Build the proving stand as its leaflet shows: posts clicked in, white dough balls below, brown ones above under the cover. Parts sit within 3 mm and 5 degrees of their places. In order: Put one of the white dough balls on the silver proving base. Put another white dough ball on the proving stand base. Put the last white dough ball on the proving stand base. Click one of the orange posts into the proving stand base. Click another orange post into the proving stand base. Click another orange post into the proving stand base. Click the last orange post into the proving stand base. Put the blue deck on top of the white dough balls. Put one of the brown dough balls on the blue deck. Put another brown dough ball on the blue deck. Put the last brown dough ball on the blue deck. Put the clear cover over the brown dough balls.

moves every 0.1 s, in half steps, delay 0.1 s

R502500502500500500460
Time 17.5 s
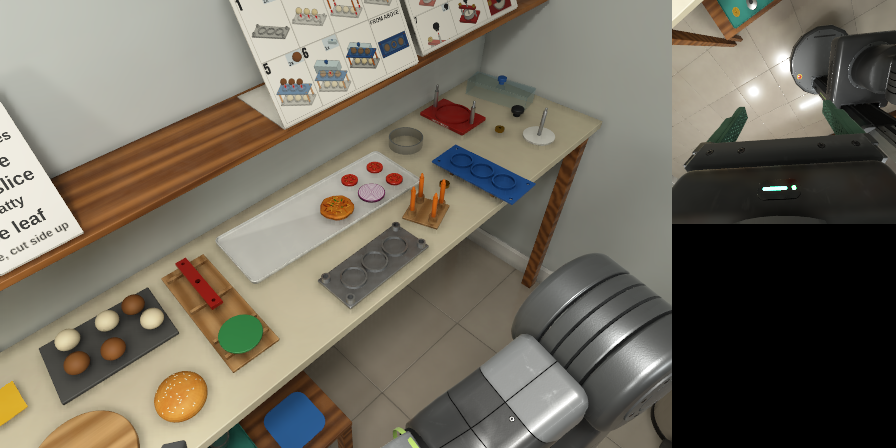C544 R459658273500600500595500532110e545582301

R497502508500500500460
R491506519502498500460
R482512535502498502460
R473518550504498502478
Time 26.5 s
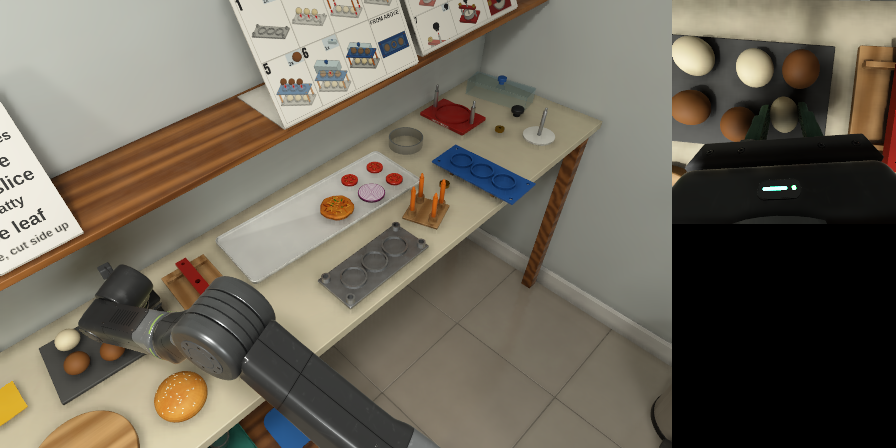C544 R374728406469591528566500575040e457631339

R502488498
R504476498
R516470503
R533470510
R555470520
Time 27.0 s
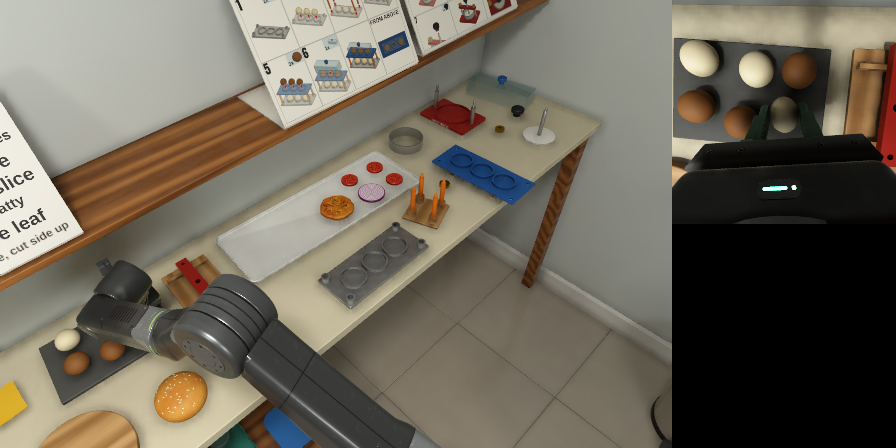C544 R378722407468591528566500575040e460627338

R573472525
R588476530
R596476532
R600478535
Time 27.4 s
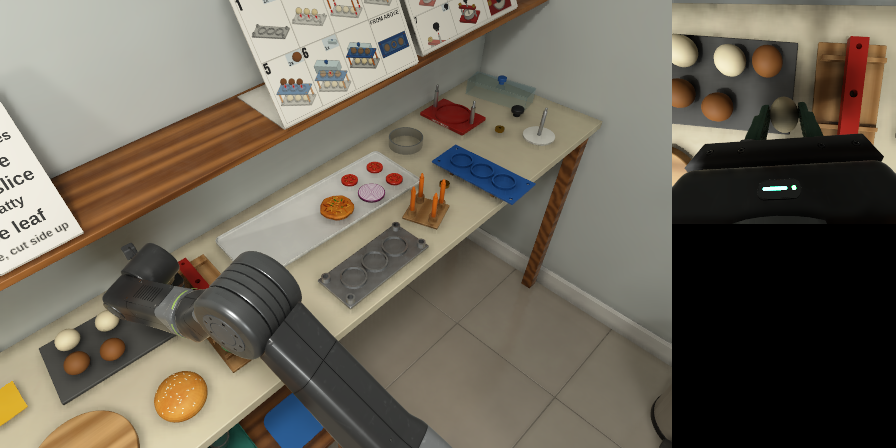C544 R393718413468591528566500575040e471617341

R602482535
R602484537
R602486537
R602488537
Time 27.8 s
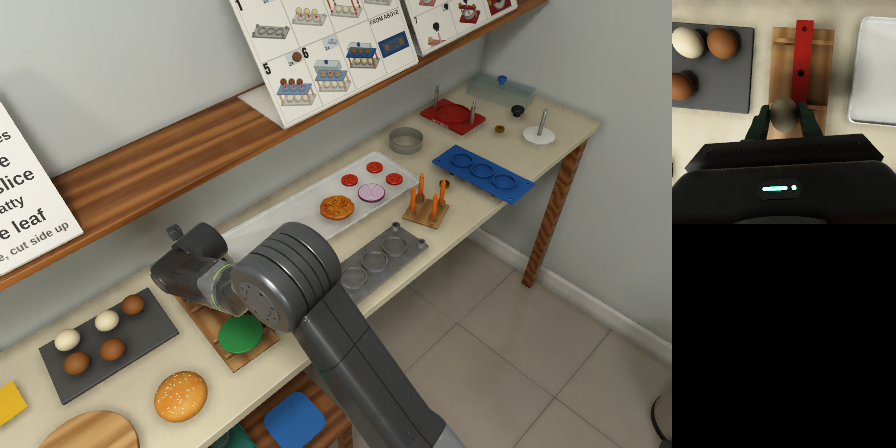C544 R416714421468591528566500575040e483609344

R602488537
R602490535
R602492535
R602492537
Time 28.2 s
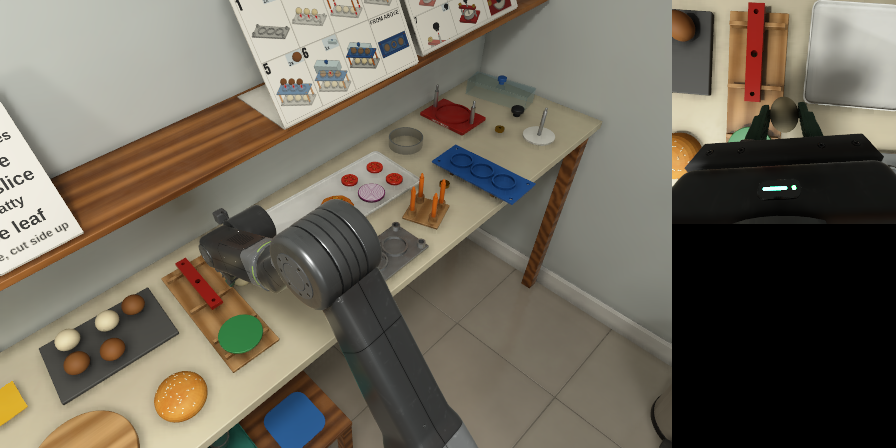C544 R438712429468591528566500575040e495604347

R602492539
R602496537
R602496537
R602496539
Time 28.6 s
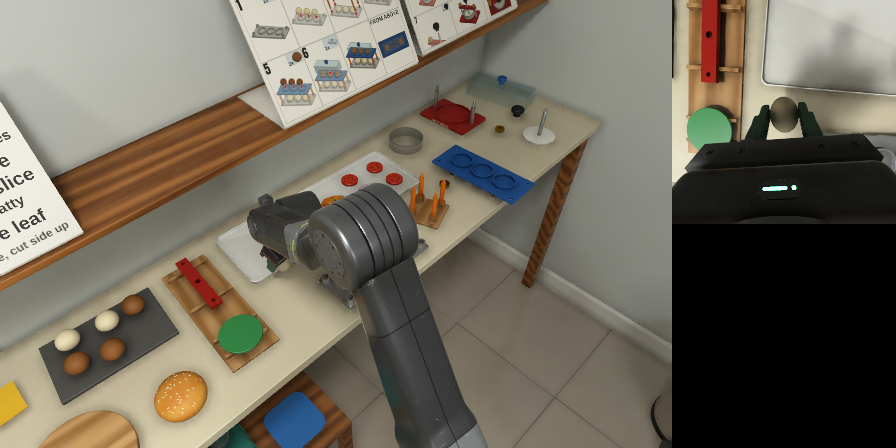C544 R463711439468591528566500575040e505602351

R602498539
R600500539
R600500537
R600502537
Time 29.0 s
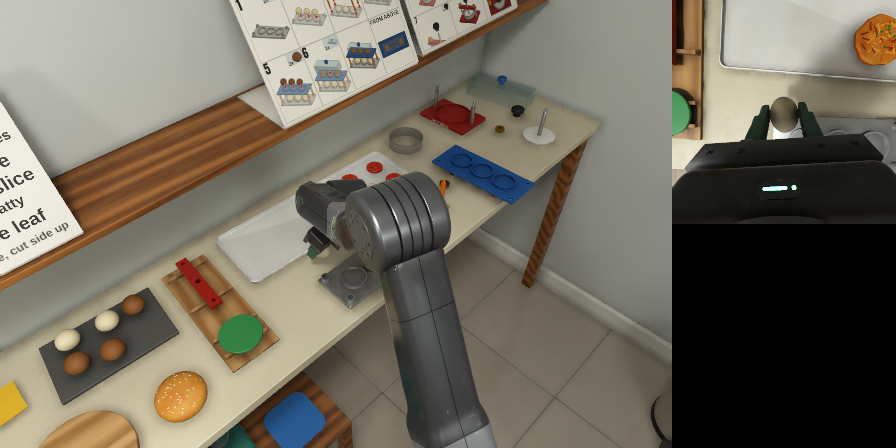C544 R486711448468591528566500575040e515603357

R600504539
R596508536
R588514534
R574522529
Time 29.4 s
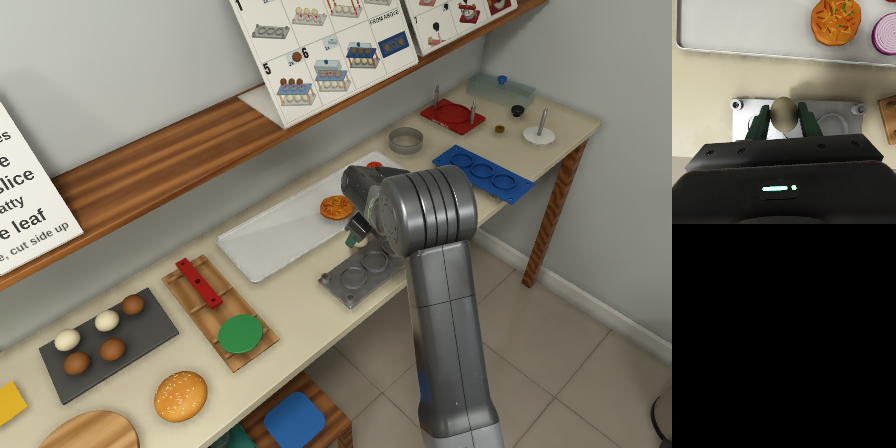C544 R504713455468591528566500575040e525606364

R557526522
R535528512
R518526505
R506518500
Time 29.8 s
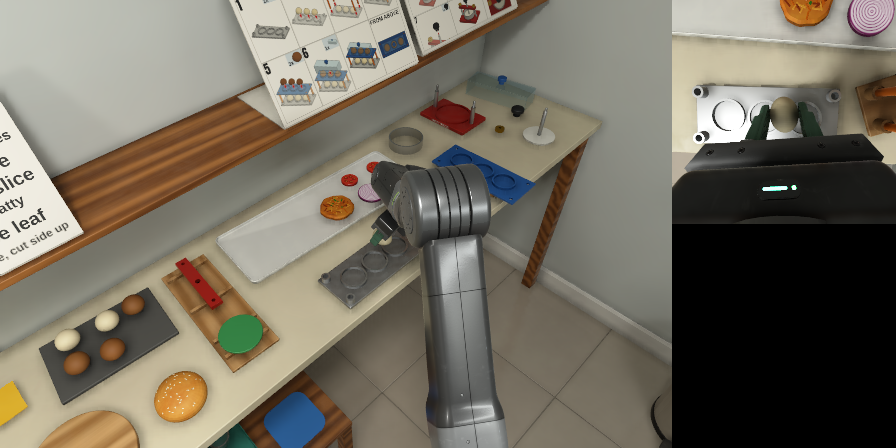C544 R515719460468591528566500575040e528610369

R500508498
hold
hold
R500498498
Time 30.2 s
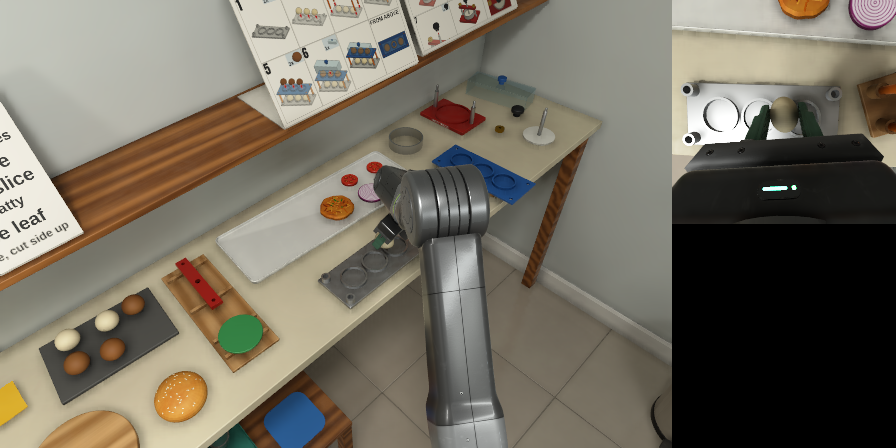C544 R516722460468591528566500575040e528610370

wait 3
R498500498
hold
R498500496
hold
hold
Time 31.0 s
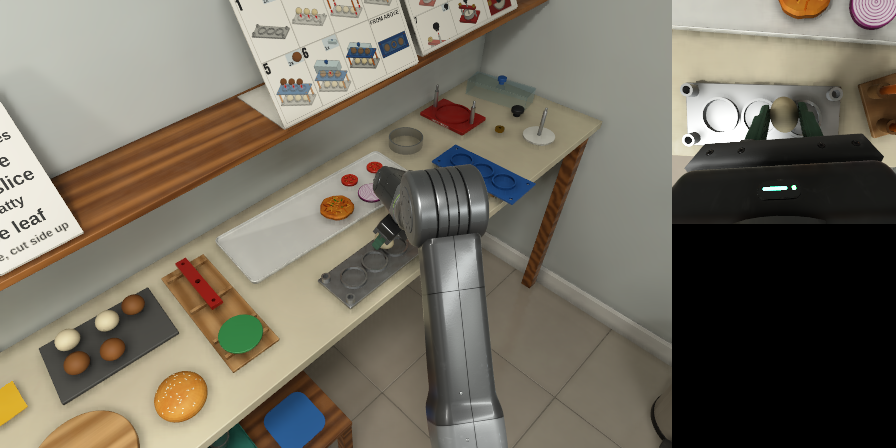C544 R516722460468591528566500575040e528611370

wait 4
R508488503
R516478505
R524474506
R528474508
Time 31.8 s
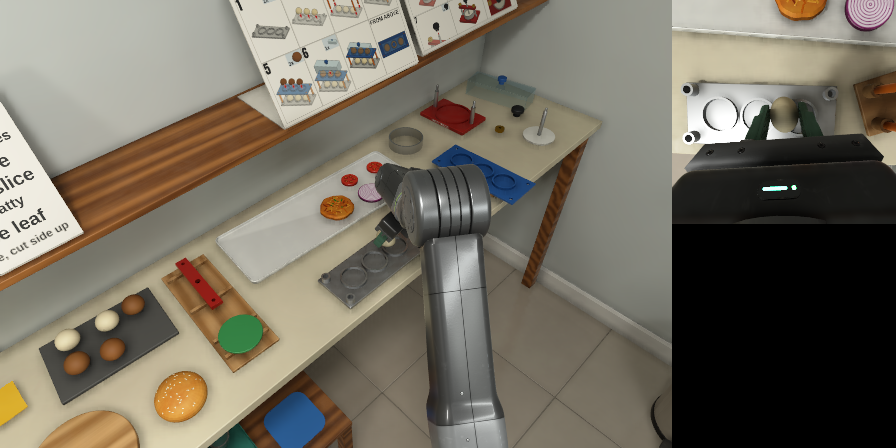C544 R518719461468591528566500575040e530610369

R526484508
R520500505
R512514503
R504518500
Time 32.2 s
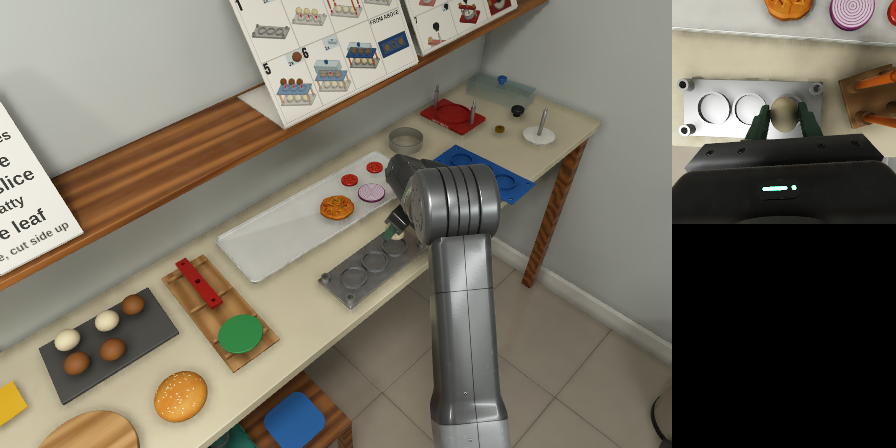C544 R523718463468591528566500575040e532611370

R500516498
R500508498
R500502498
hold
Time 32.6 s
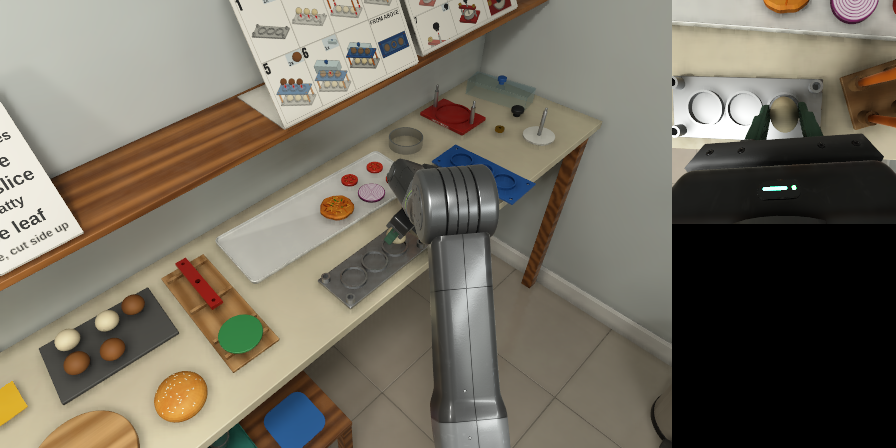C544 R523721463468591528566500575040e532612371

hold
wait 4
R498506498
R498514498500500502500
R498520498
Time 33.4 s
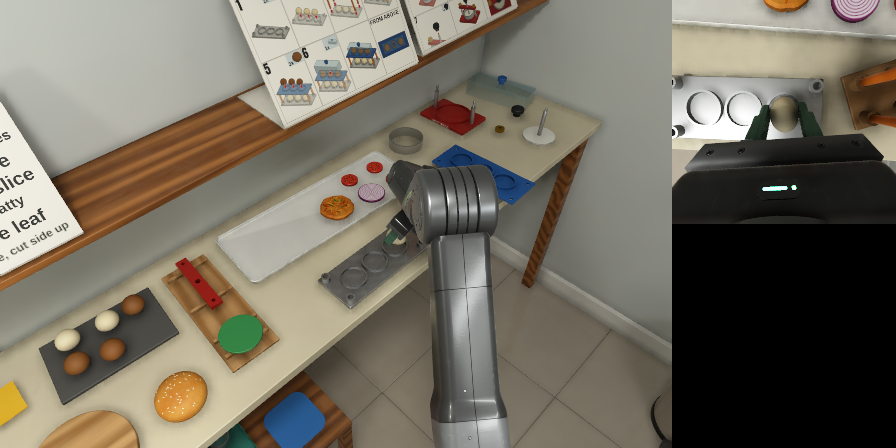C544 R523723463468590528566500575040e532613372

R500518498
R500516498
R500512498
hold
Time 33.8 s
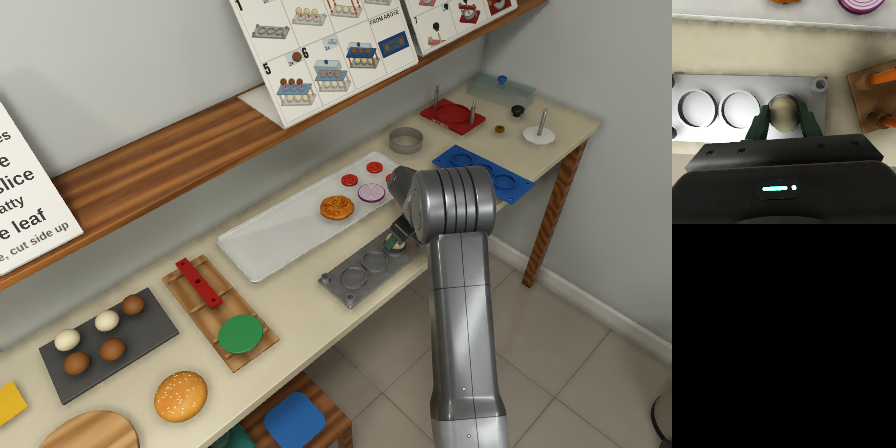C544 R523727463468590528566501575040e532614374

hold
hold
R498498498500500500519
hold
hold
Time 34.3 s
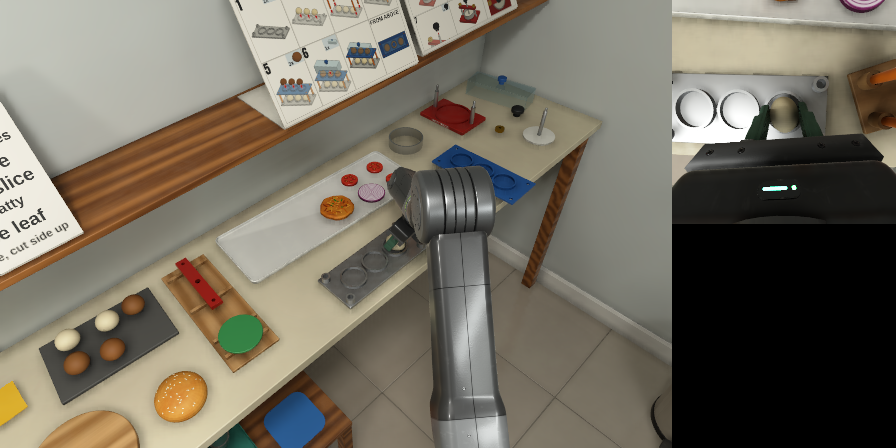C544 R523727463468590528566501575050e532614374

hold
hold
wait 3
R504488494
R509474491500500498500
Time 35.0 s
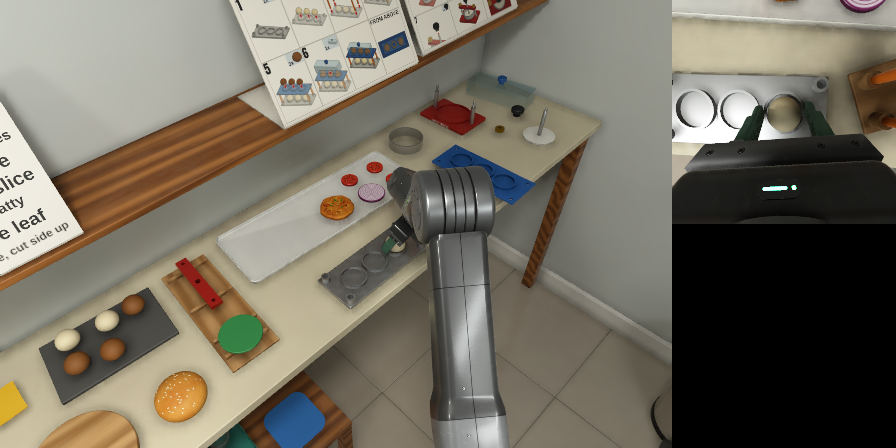C544 R524725462468590528566501575059e532614374

R507462484
R499458480502500500503
R480460475502498502500
R454470469502496502500
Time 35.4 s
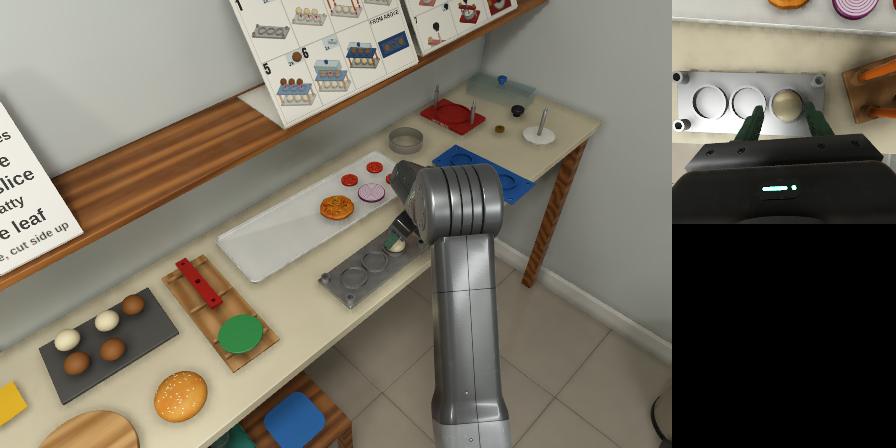C544 R523718459467590528566500576059e532608367

R428478465502494502500
R412482460502492502500
R403486458502490504500
R396488459504490504500
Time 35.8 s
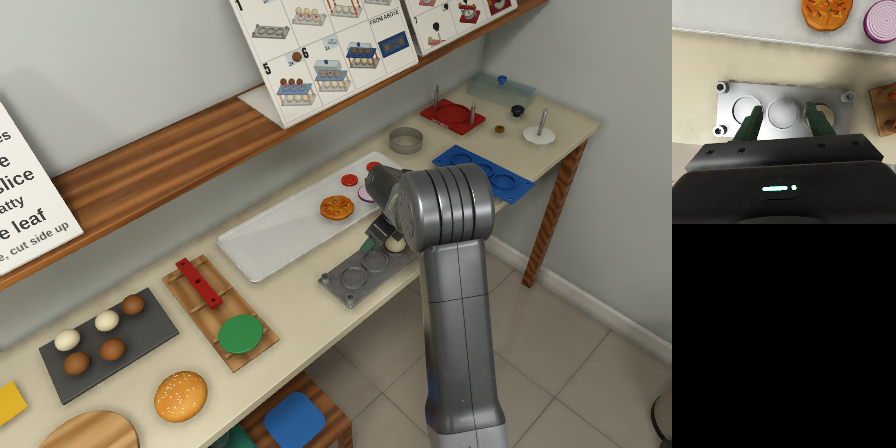C544 R501714449463589528560500580062e525603360

R394492459504490504500
R395492457502490504500
R396494459502492504500
R396496459504492504500
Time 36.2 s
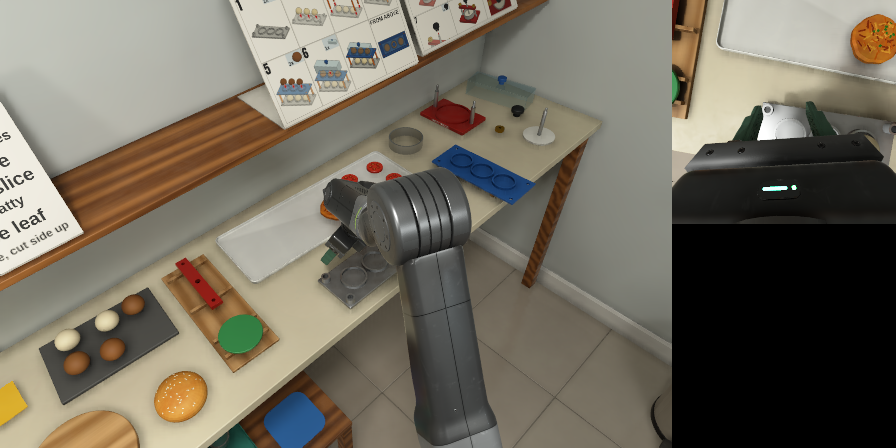C544 R478712441459587527555500584062e515601355

R396496459504490506500
R396496459502490506500
R396496461502490504500
R396496461502490504500
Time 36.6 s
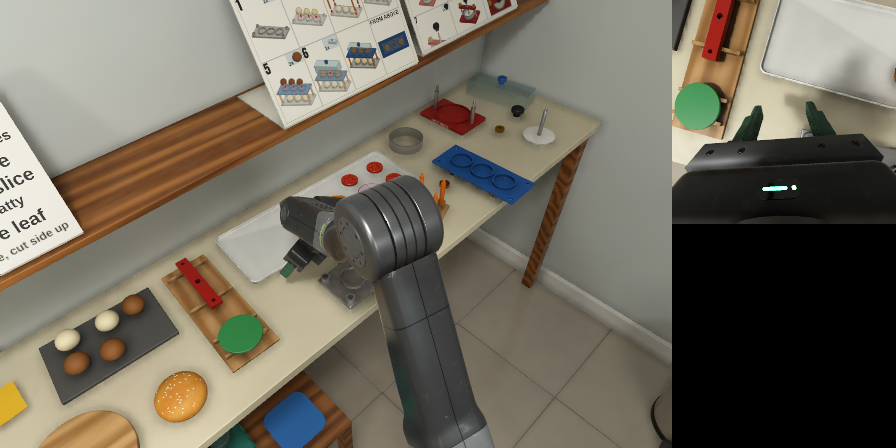C544 R457712433455586526549500587062e506601350

R396496461502492504500
R396498461502492504500
R396500461502490506500
R396498461502490506500
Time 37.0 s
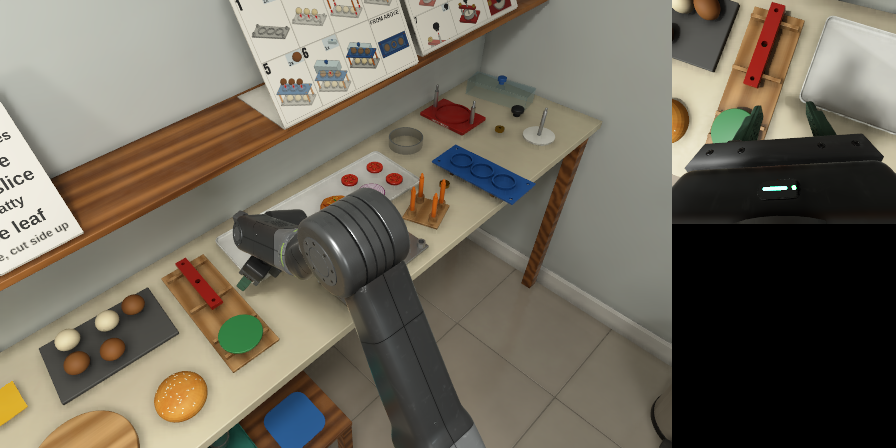C544 R433712425451584523543500590062e496603347

R396496461502490504500
R396498461502490504500
R396500463502490504500
R398500465502490504500
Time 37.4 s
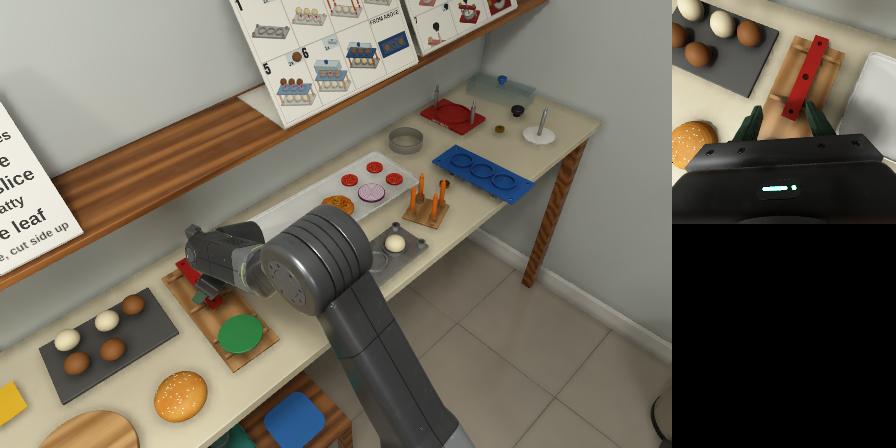C544 R410712417447582521536500593062e485608344

R398498465502490504500
R396500465502490502500
R396500465500490502500
R396500467500490502500
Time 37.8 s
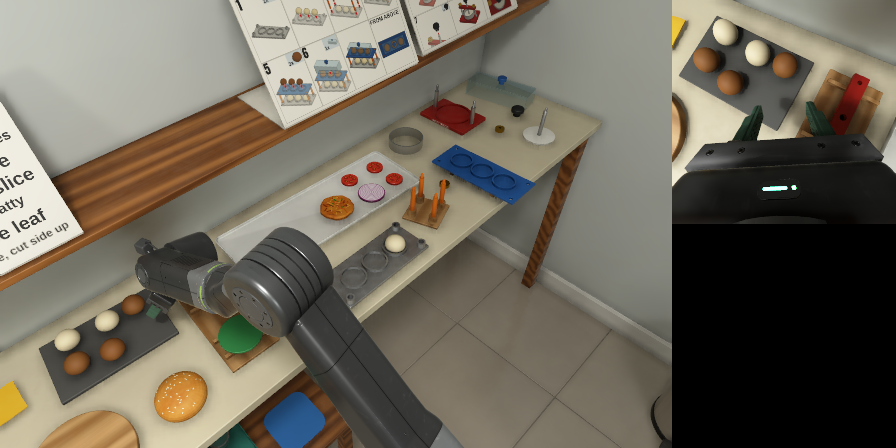C544 R383713408444581516528500596062e473615342

R398500471500490502500
R402504473500490500500
R413508480500492500500
R427512487500494500500
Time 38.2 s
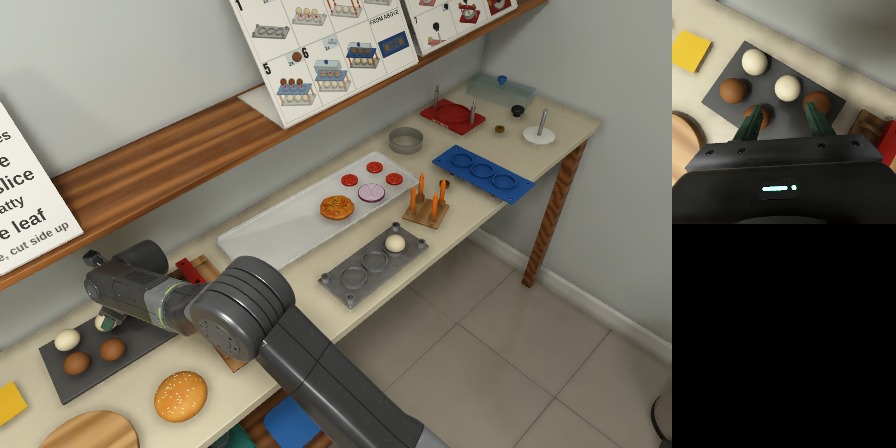C544 R364714404444582513522500598062e461627341

R446516492500494500500
R466518498
R484512501
R496504500
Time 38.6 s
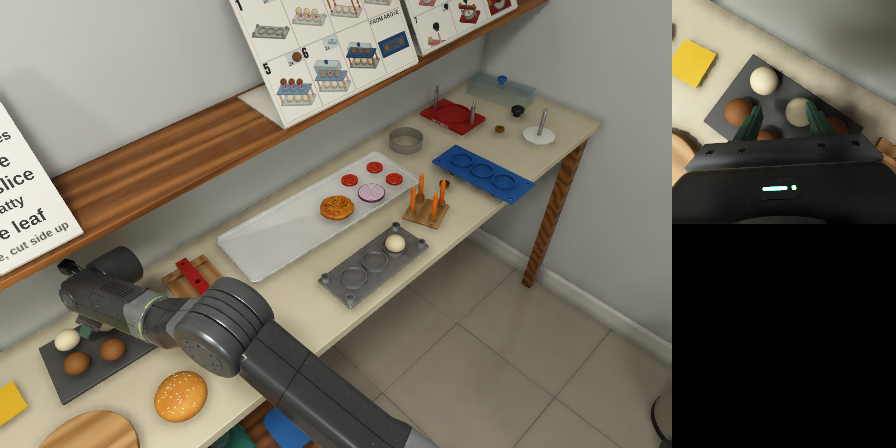C544 R354718403444582511520500598062e455636342

R500500498
R502498498500500500500
hold
hold
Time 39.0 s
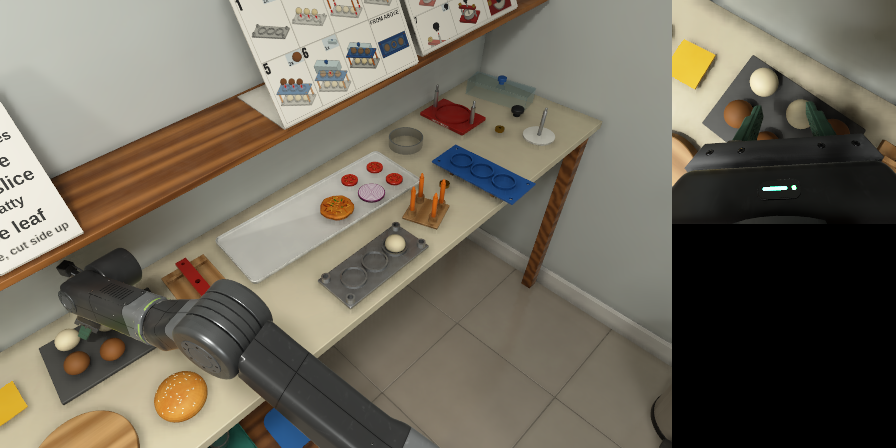C544 R354719403444582511520500598062e455636342

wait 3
R504496500
hold
R504498498
hold
hold
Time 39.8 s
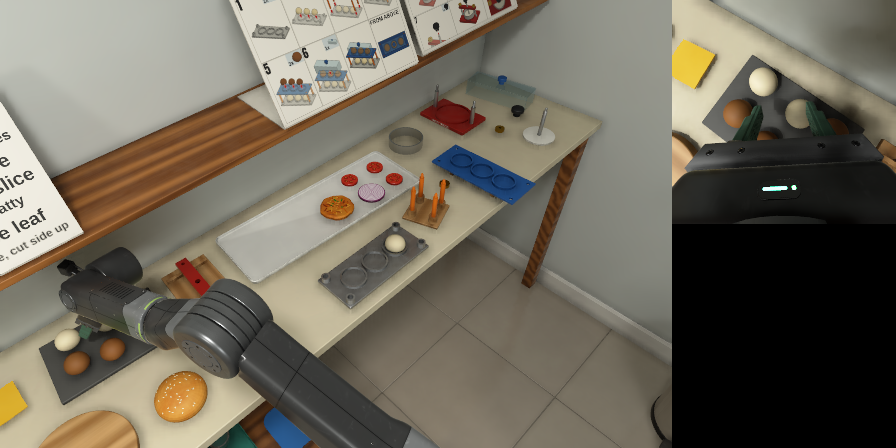C544 R355719403444582511520500598062e455636342

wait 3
R500496498500498504500
R496496498502494506500
R490496495503490510500
R486498493501486514500
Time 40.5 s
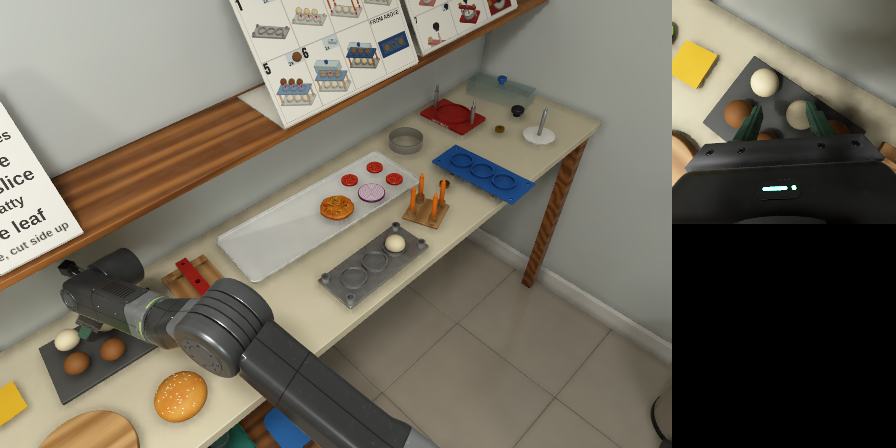C544 R354718403441580510517500599062e456636342

R484500493501480518500
R482500493501476520500
R485502491501474520500
R487500491499472518500
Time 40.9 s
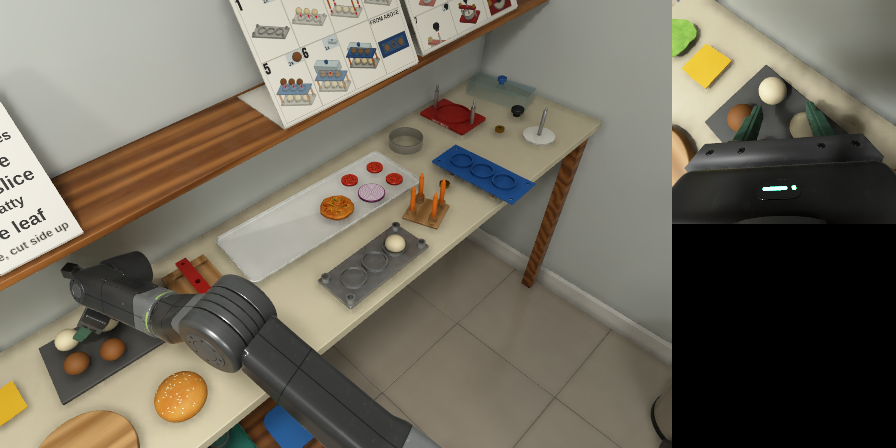C544 R349719401429570499498500600062e456639346

R488500493499470516500
R490498493499472514500
R494498496497476510500
R498498496498478506500
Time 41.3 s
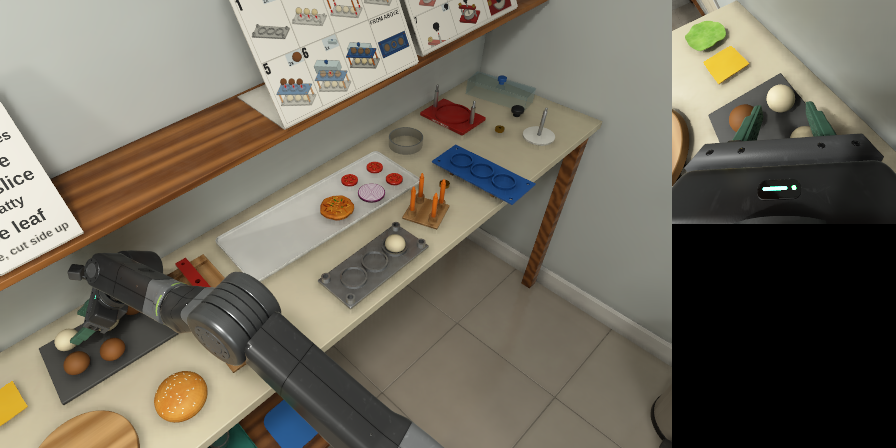C544 R346719400424563483478500597062e456645352

R500500498500482504500
R500498498500488504500
hold
hold
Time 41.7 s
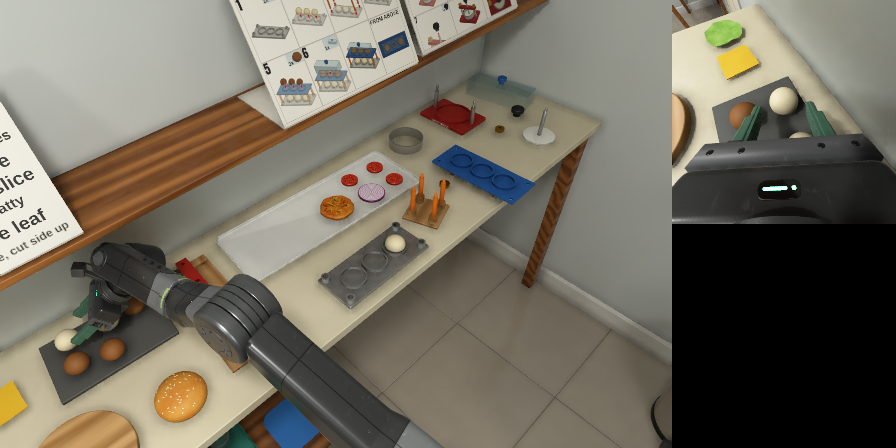C544 R346720400425561475468500595062e456650355

hold
R502498500
hold
R502498498500498500500
hold
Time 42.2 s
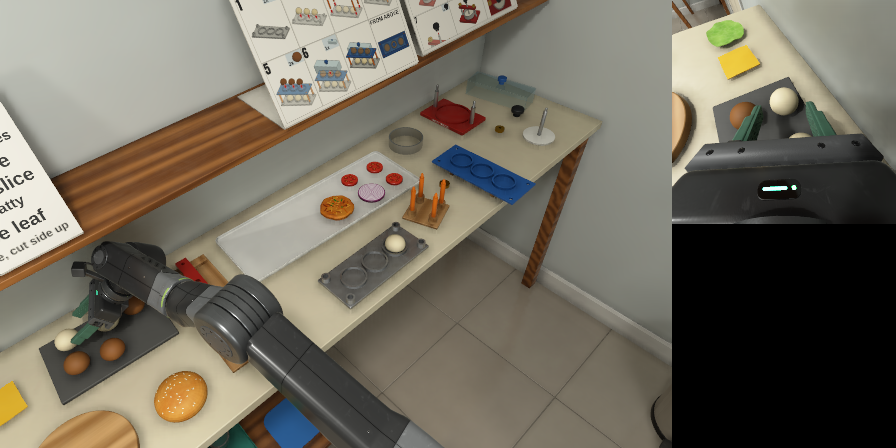C544 R346720400425561475468500595062e455650355

hold
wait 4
R506494504498504502500
R511490513498508502500
R521488521500514502500
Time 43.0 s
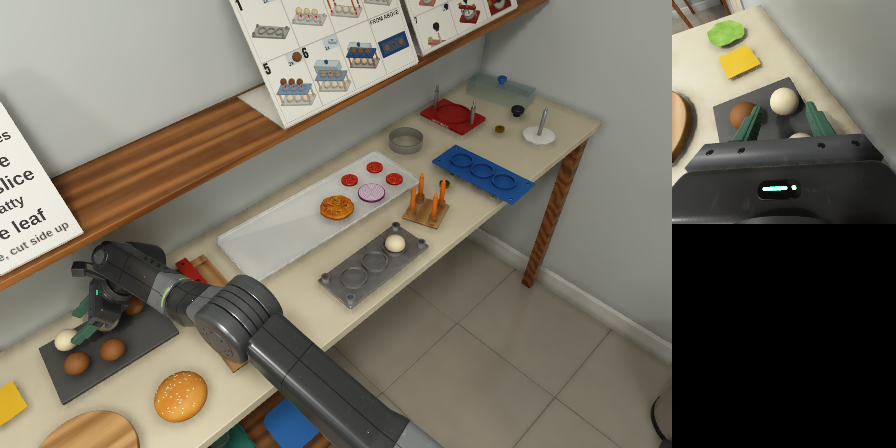C544 R346719401424560475470501595062e456649356

R530488526500518500500
R544490529500520496500
R554496530503522490500
R553502522503518486500
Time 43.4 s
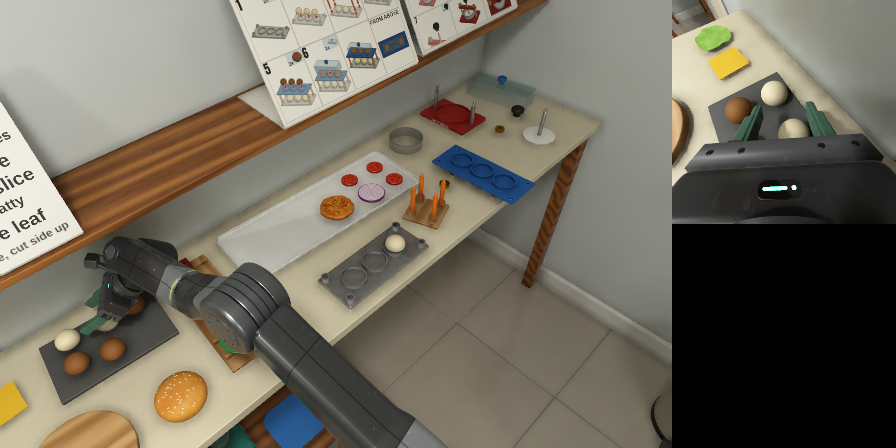C544 R355718408423563488486501599062e461639355

R543504511503514486500
R532504506503510488500
R524502504501506490500
R516500501
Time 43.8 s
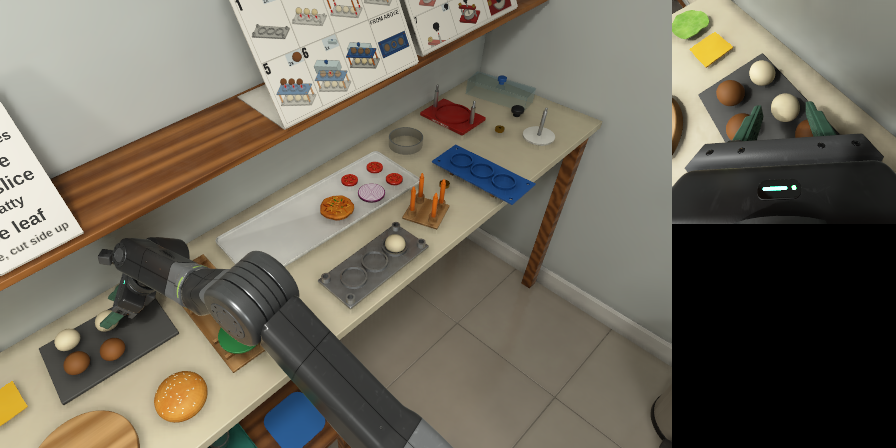C544 R362719410428569495493500600062e464634353

R508498501500500496500
hold
R502498498500500500500
R502498498
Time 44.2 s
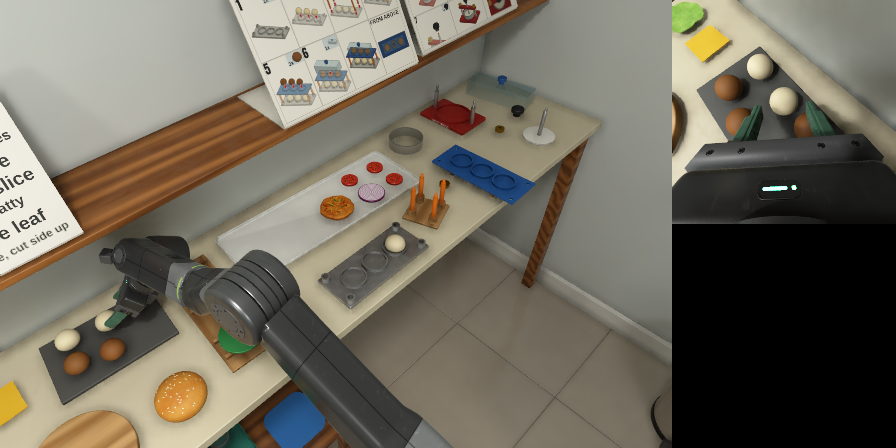C544 R363719410429571495494501600062e464634353

hold
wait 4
R490510497
R480520497
R474526498502500500500
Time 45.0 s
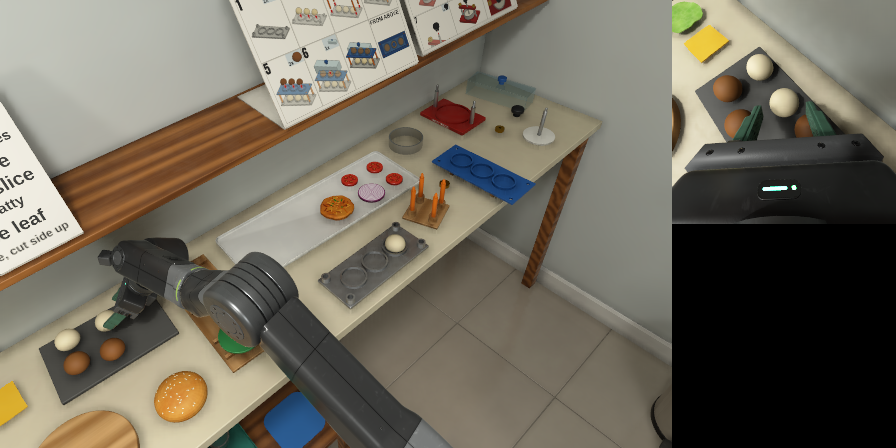C544 R361722410429571495494501600062e462637353

R476522498
R480520497
R484514497
R492508497
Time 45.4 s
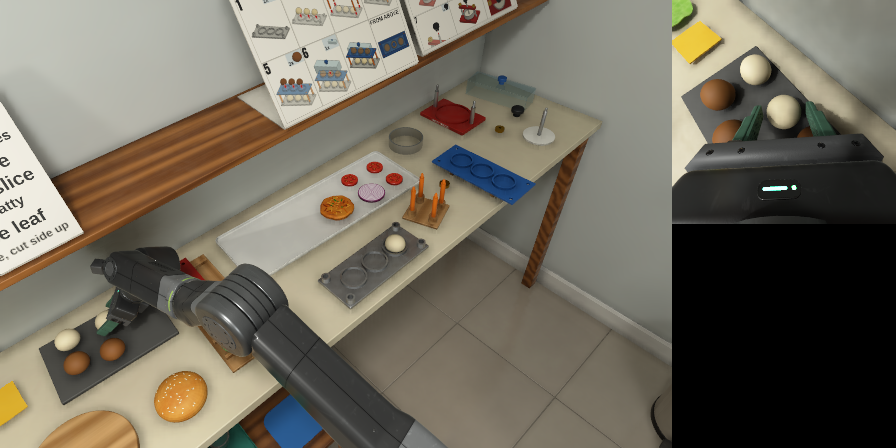C544 R356727410430571496494500600062e458643353

hold
hold
R502496498500500500476
hold
hold
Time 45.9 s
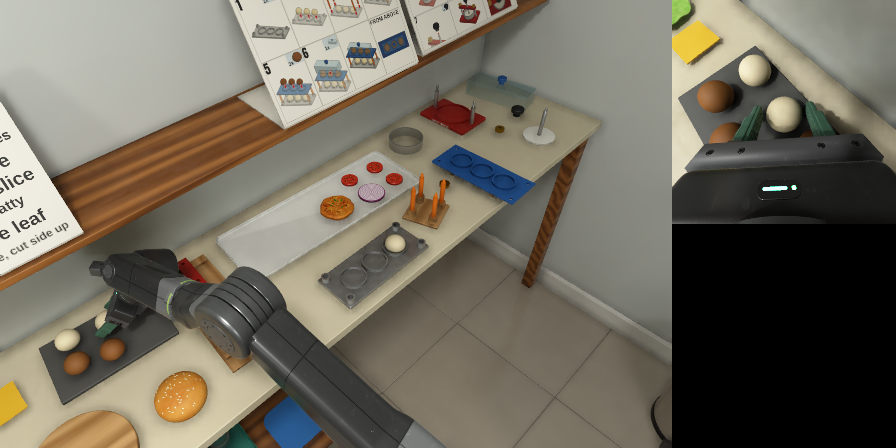C544 R355727409430571496494500600062e458643353

hold
hold
hold
hold
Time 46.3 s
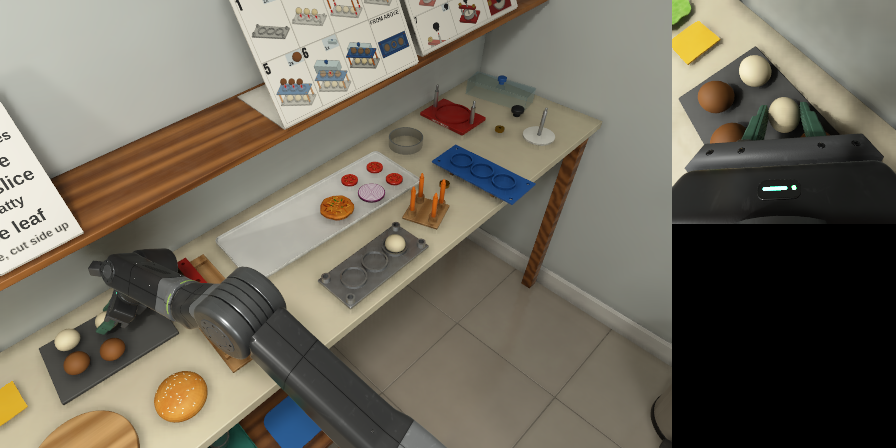C544 R355727409430571496494500600043e458643353

hold
hold
R504488500
R506478498
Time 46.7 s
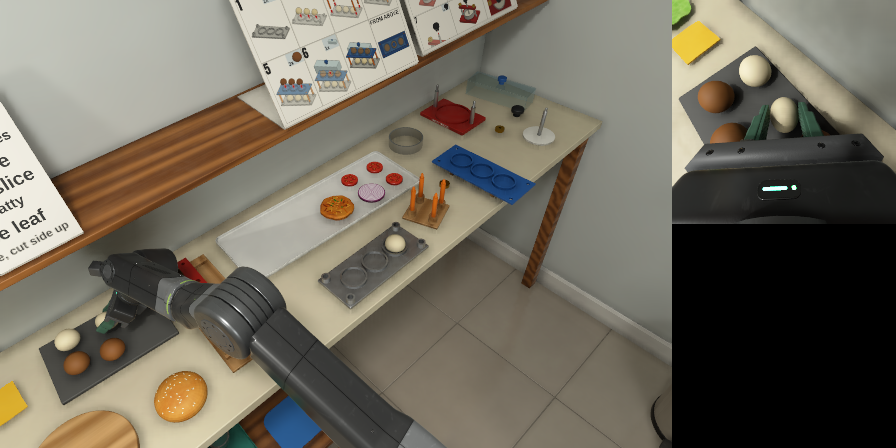C544 R355726410430571496494500600040e458643353

R516466493500502504500
R531460490500502506500
R553458487499504510500
R571460487499504512500
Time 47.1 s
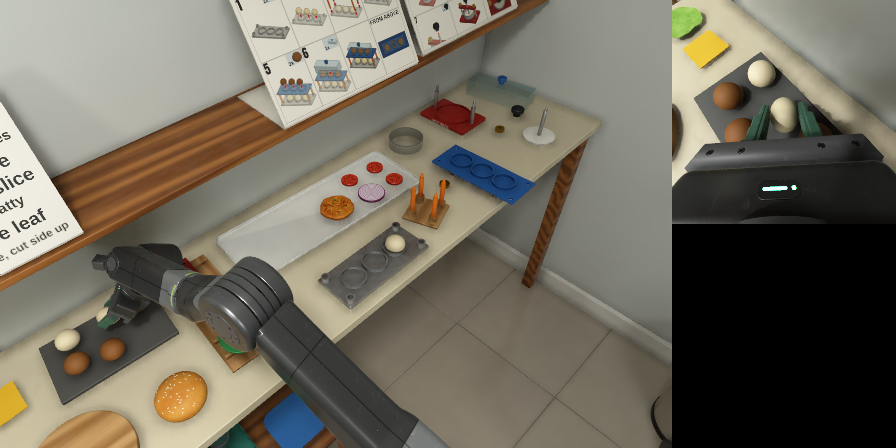C544 R362719408426567497496500600040e464633351

R588464496499504510500
R598470504500504506500
R604476511500502504500
R605480517
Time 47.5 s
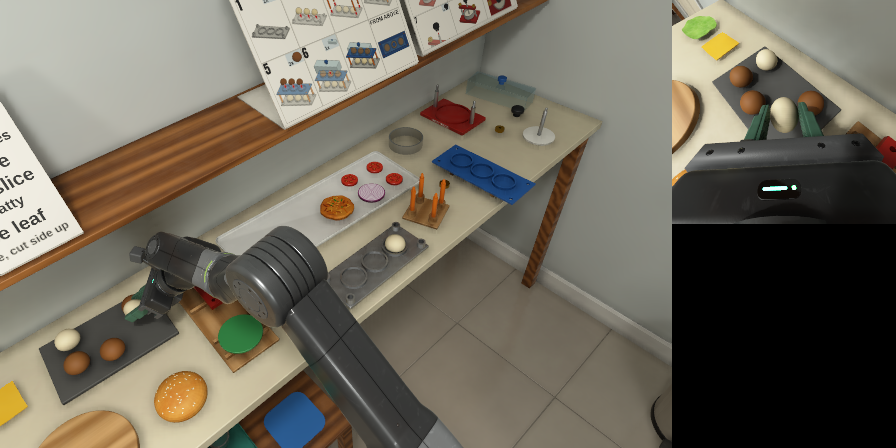C544 R383712408422563499499500600040e478618351

R605486521500500502500
R605488523
R604490527
R604492529
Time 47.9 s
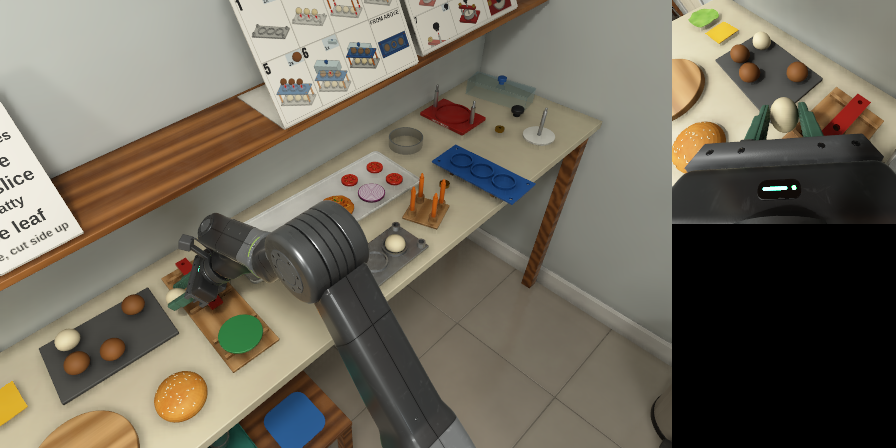C544 R408710414422562499499500600040e491611354

R602494531500498498500
R602494531500498496500
R602494533
R602496533498498498500
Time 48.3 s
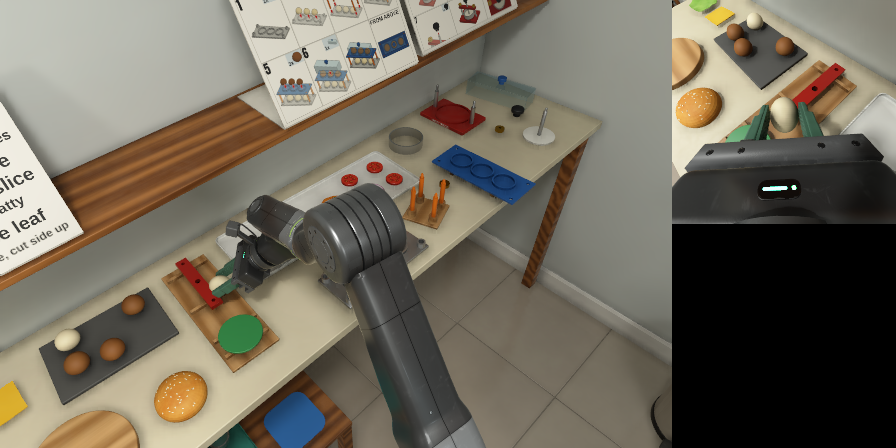C544 R428709421423563499498500600040e502608357

R602498533498498496500
R600498535
R600498535502500498500
R602500535500498496500
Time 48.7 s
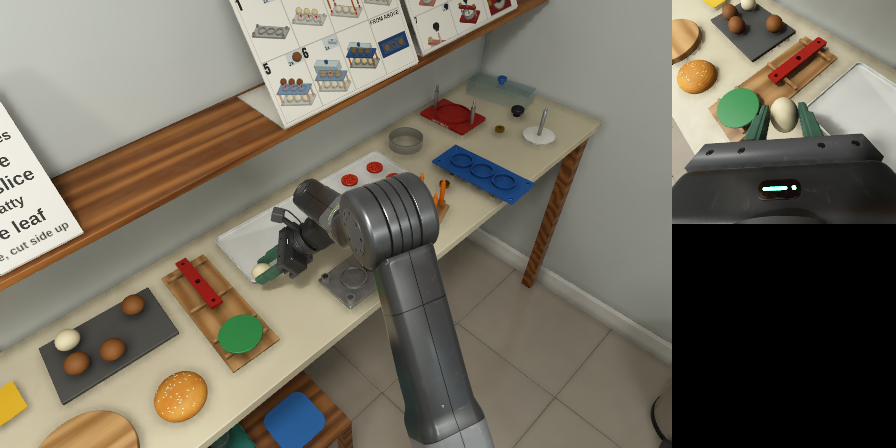C544 R451709428424565498497500600040e512607361

R600502535500498496500
R600502535500498496500
R600502535500498496500
R600504535500498496500
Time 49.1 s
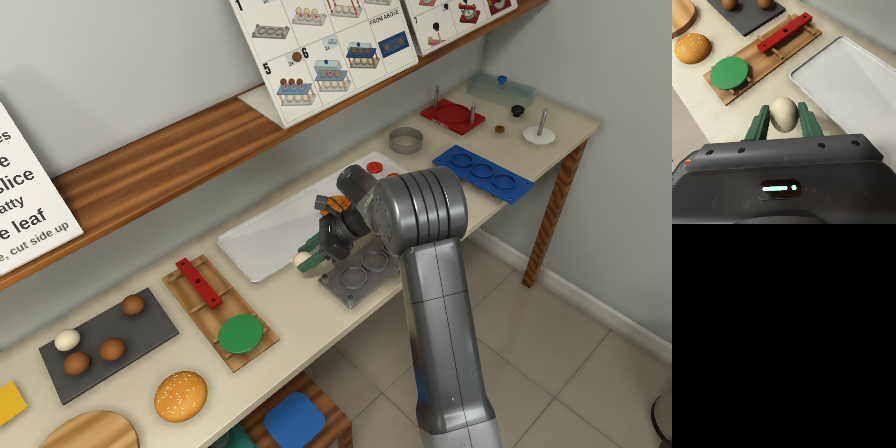C544 R473709437426567497496500600040e522608366

R598508535500498496500
R598508535500498496500
R594512532500500496500
R588516532500500496500
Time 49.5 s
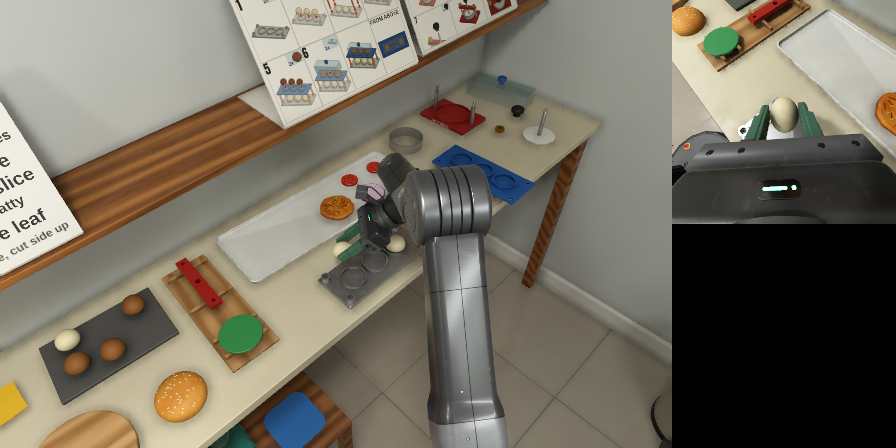C544 R498712445428569496495500600040e532613372

R572522527
R557528520500498498500
R535530510
R516526505
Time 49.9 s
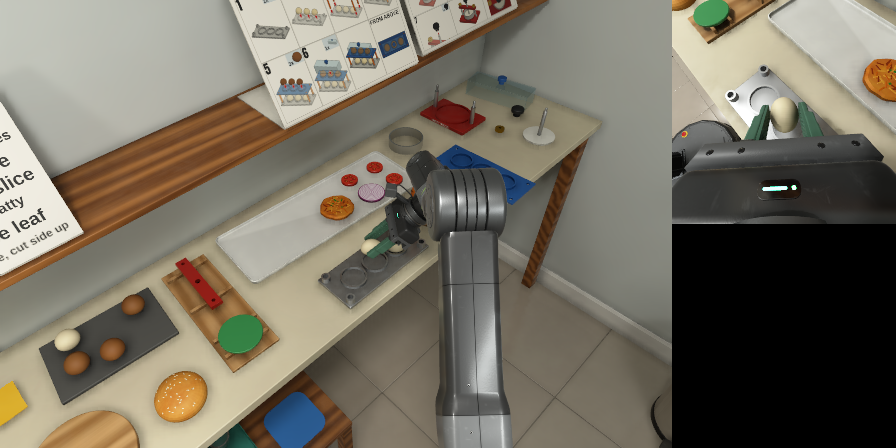C544 R508718449429570495493500600040e538619378

R506518500
R502508498
hold
hold
